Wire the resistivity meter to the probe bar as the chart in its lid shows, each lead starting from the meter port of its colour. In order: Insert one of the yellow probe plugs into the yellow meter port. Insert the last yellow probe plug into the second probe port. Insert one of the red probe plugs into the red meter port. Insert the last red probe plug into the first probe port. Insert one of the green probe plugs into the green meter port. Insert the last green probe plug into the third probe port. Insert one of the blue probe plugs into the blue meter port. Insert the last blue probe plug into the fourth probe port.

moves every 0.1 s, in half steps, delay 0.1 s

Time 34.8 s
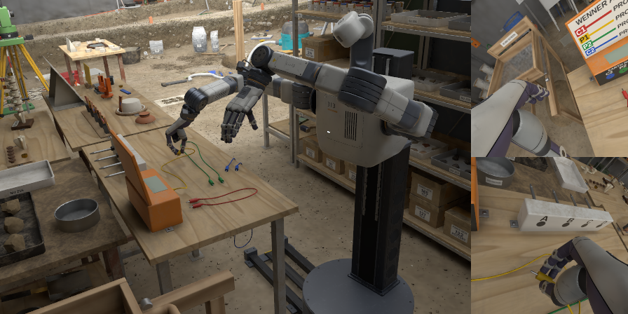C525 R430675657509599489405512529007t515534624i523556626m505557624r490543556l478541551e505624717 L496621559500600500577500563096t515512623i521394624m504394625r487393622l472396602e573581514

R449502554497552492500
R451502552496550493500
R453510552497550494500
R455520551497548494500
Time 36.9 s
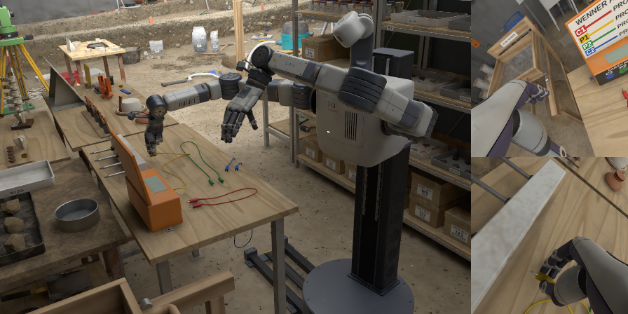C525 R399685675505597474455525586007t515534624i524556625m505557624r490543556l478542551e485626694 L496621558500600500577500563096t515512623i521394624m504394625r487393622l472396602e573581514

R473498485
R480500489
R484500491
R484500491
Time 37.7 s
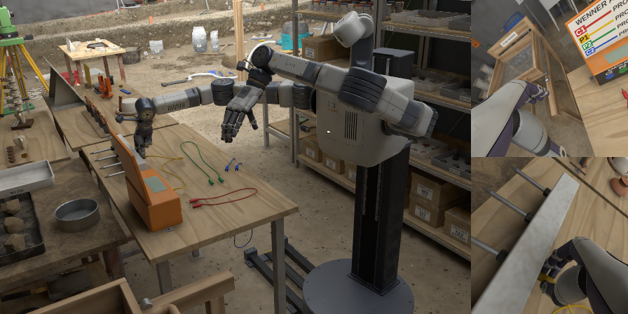C525 R390685671503597474458525587007t513534623i524556625m505557625r490543556l478542551e479627683 L497621559500600500577500563096t515512623i521394624m504394625r487393622l472396602e573581514

R489502476499506501500
R489502479
R488504483
R488502483497498503500t508526489i497484493m501486493
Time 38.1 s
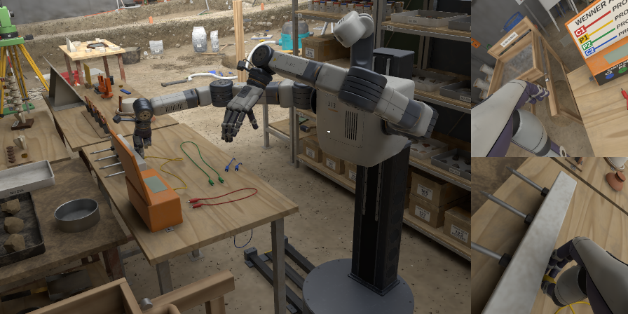C525 R390685670502597475462524589007t511535623i523556625m505557625r490543556l478542551e478627681 L497621559500600500577500563096t515512623i521394624m504394625r487393622l472396602e573581514

R488500483
R487500482t510526489m500487493
R488500478499498501500
R488502472499500501500t508527489i497486494m498488494
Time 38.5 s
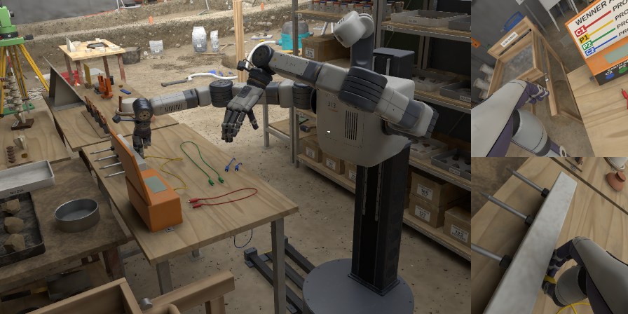C525 R389685670502597474462525589006t510535623i524555625m507557624r490543556l478542551e478627680 L497621559500600500577500563096t515512623i521394624m504394625r487393622l472396602e573581514

R486504471497502503500
R484502471
R481502471497500503500
hold
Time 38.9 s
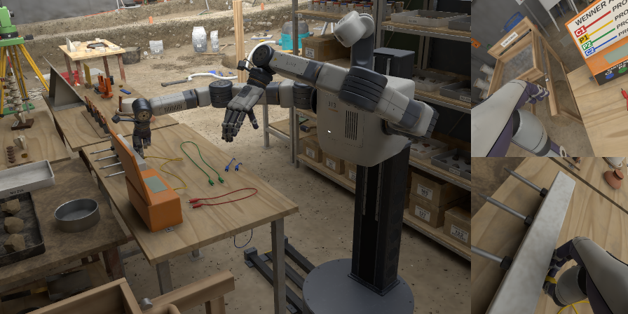C525 R389685670501597475465524590006t508535623i525555625m507558625r490543556l478542551e477627678 L497621559500600500577500563096t515512623i521394624m504394625r487393622l472396602e573581514

R482500472497496503500
R491500483497486503500
R498500496499480501500
R500500497499484501500
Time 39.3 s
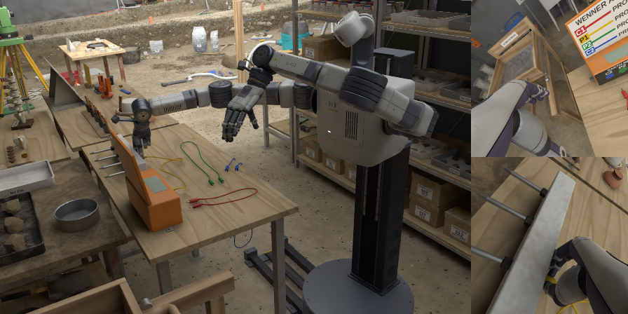C525 R389685670502597475461524589006t509535623i525555625m507557625r490543556l478542551e479627681 L497621559500600500577500563096t515512623i521394624m504394625r487393622l472396602e573581514

hold
R498500493500496500500
hold
hold
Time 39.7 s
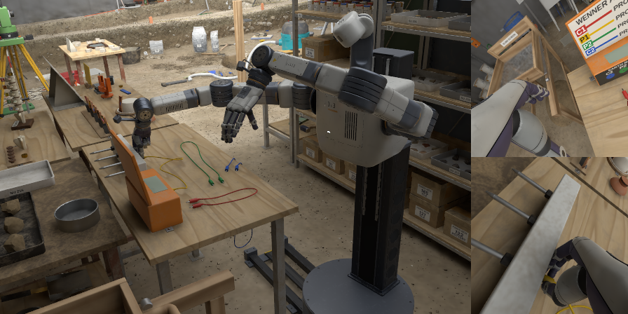C525 R389685670504597475457524587006t511535623i525555625m507557624r490543556l478542551e479627682 L497621559500600500577500563096t515512623i521394624m504394625r487393622l472396602e573581514

R498500496t504521493i496489496m499491496
R500498497500500500500t501507498i499496499m500497499
R501492499501500501500t500499500i500501500m500501500
R504484498504500501500t500497500i501503500m500503500
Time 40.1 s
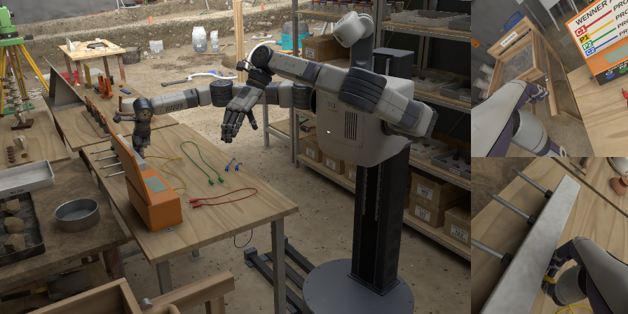C525 R389685670503597475458524587009t510533624i525557626m507558625r490543556l478542551e479627683 L496621559500600500577500563096t515512623i521394624m504394625r487393622l472396602e573581514

R507474498509500505500t500495499i500504499m500505499
R511468500512502508500t502495500i500509499m500506500r500498504l500498504e508480524
R516468501513504510500t503497501i499507500l500499503e511480524
R514476500513502510500t504499501m499502501r500498507l501498505e508490521
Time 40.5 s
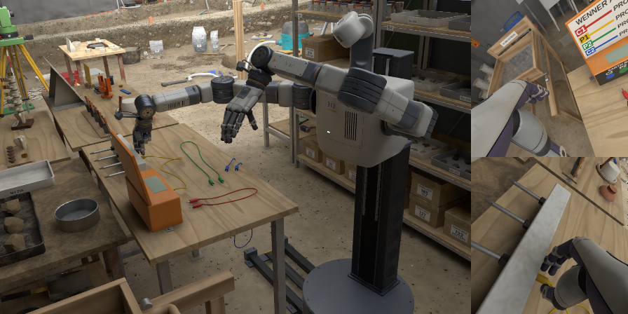C525 R391678670498598483458515589021t512528623i525564625m507564625r490541559l478540554e481624687 L497621558500600500577500563096t515512623i521394624m504394625r487393622l472396602e573581514

R508486500509502505500r500500504l501500503
Ri499500500r500500504l500500503
Rl500500502
Rr500500502
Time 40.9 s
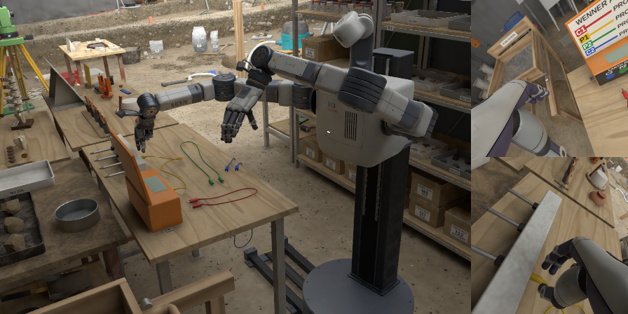C525 R392677670495599486458510590022t515528624i524566625m506565625r490541564l478540558e482623688 L496621559500600500577500563096t515512623i521394624m504394625r487393622l472396602e573581514

Rl500500501
Rt500496501i500505501m500497498l501500501
Rt500484503i498519503m499485486
Rt500470502i495531501m499479468r500499501
Rt501466498i496532497m500484457
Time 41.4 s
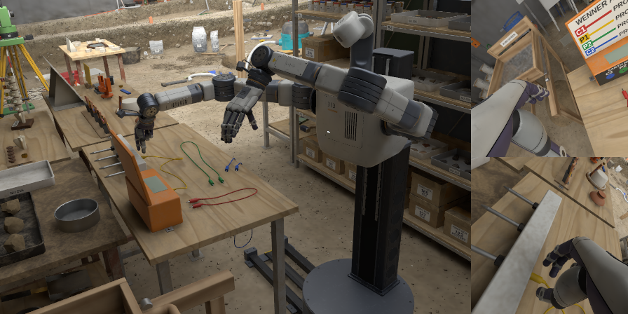C525 R392677670495599486458510590039t514512627i522585628m505549609r490541565l479540559e482623688 L496621559500600500577500563096t515512623i521394624m504394625r487393622l472396602e573581514

Rt501475496i494520495
hold
Rm501500495l500499501
Rm500501496
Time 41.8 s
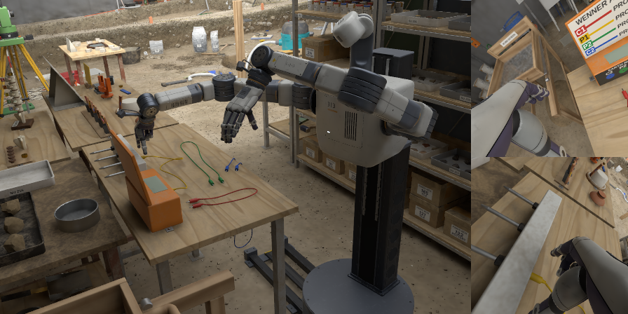C525 R392677670495599486458510590069t515488623i516601625m506543577r490540566l479539559e482623688 L497621559500600500577500563096t515512623i521394624m504394625r487393622l472396602e573581514

Rm500501497
Rt499502501i499500500
Rt499516501i499489500
Rt500516501
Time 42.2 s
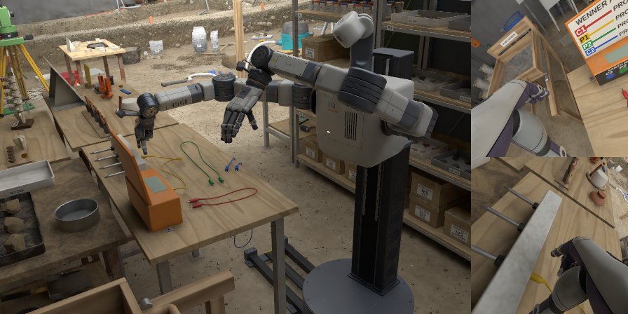C525 R392677670495599486458510590063t515492624i515597626m506544574r490540566l479539560e482623688 L497621559500600500577500563096t515512623i521394624m504394625r487393622l472396602e573581514

Ri500491496
Rt500506495i500490486
Rt501510489i501489483
Rt501511484i502490487
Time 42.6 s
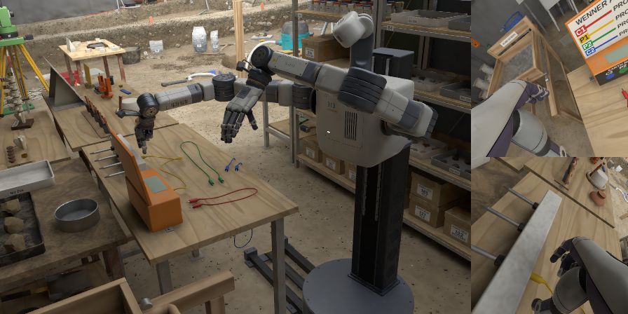C525 R392677670495599486458510590038t515509620i515580613m506544574r490540566l479539560e482623688 L496621559500600500577500563096t515512623i521394624m504394625r487393622l472396602e573581514

Rt501510487i502490495
Rt500511493i501490499
Rt500509497i500495500
Rt501510499i500495500
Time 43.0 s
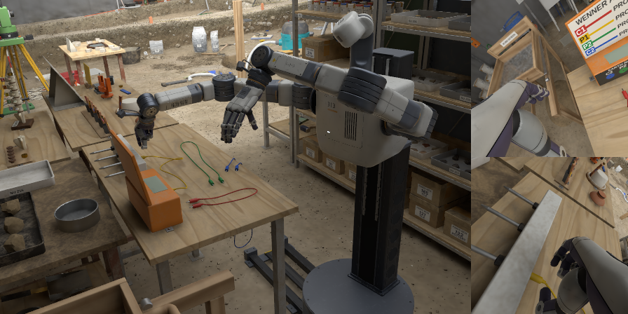C525 R392677670495599486458510590019t516522607i517569608m506544574r490540566l479539560e482623688 L496621559500600500577500563096t515512623i521394624m504394625r487393622l472396602e573581514

Rt500499499i500498499l500501499
Rt500502498i501493497m500500497r500500498l500501498
Rt501500500i500498500m501500500r499500500l501500500
Rt501502501m500500501r500500501l500500501
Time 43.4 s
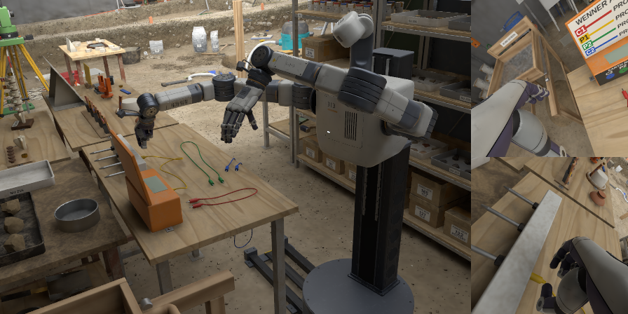C525 R392677670495599486458510590013t517526605i518564606m506543573r490540565l479539559e482623688 L496621559500600500577500563096t515512623i521394624m504394625r487393622l472396602e573581514

Rt500500501i500500501r500500501
Rt500507498i501493497m500500498r500501498l500500499
R500504500t500502500i500499500m500501500r500501500l501500500
R500510500t500505499i500497499m500500499r500500499l501500499
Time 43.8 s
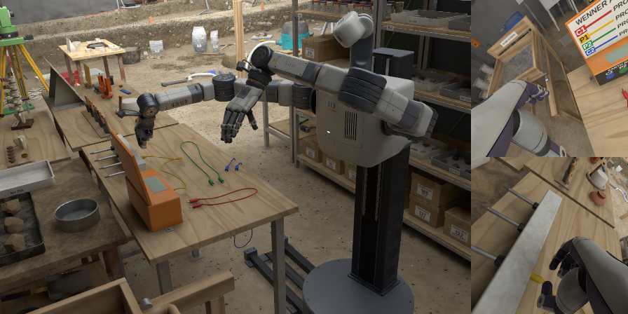C525 R392677670495599486458510590007t517530605i518561606m506543573r490541565l479539559e482623688 L497621559500600500577500563096t515512623i521394624m504394625r487393622l472396602e573581514

R500520500t500499501i499504502m500500502r500500501l500500501
R500528500m500500501
R500534500r500500501
R500536500i500501500
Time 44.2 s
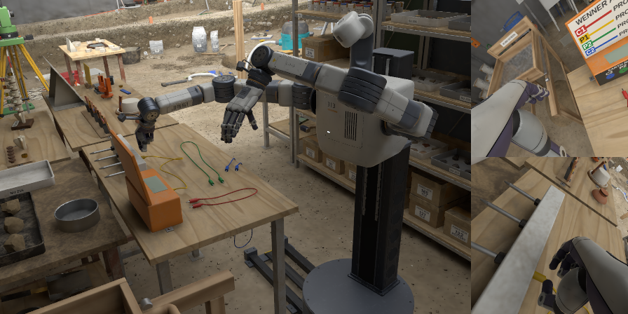C525 R392682670495599486458510590009t517530606i517565608m506544574r490541566l478539560e481625688 L496621559500600500577500563096t515512623i521394624m504394625r487393622l472396602e573581514

R500534500t500499500
R500530500
R500524500
R500516500
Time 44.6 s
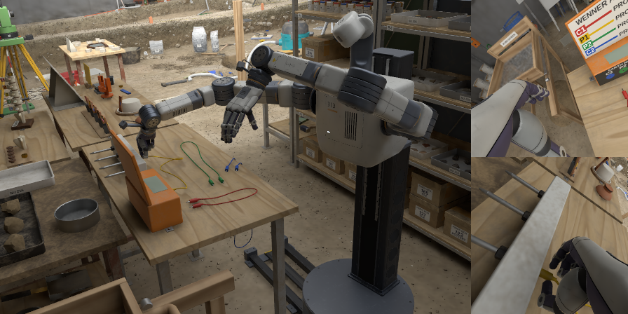C525 R392689670495599486458510590010t517529606i518565608m506544574r490540566l478539560e481627687 L496621559500600500577500563096t515512623i521394624m504394625r487393622l472396602e573581514

R500510500
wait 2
Rt500501500i500499500
Rt500505500i500495500
hold
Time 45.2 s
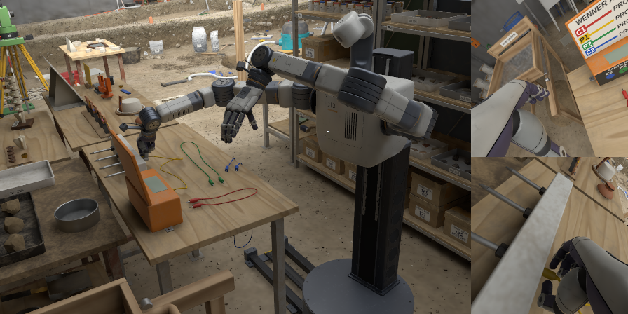C525 R392690670495599486458510590010t517529606i518564608m506544574r490540566l478539560e481628687 L497621559500600500577500563096t515512623i521394624m504394625r487393622l472396602e573581514

Ri501495500
Rt500502500i501495500
Rt500497500i501495500
Rt501503497i501495497m500500499r500500499l500500499
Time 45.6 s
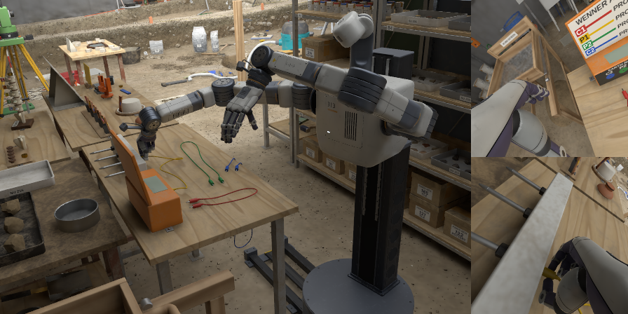C525 R392690670495599486458510590003t517533607i519559609m506544574r490540566l478539560e481628687 L497621559500600500577500563096t515512623i521394624m504394625r487393622l472396602e573581514

Rt502515491i503486490m500500497r500500497l501500497
Rt503525485i504480484
R495500490501498501500t503524485i505479484m500500497r500500497l501501497
R488498481500496503500t504525485i505477484m500500497r500500497l501500497
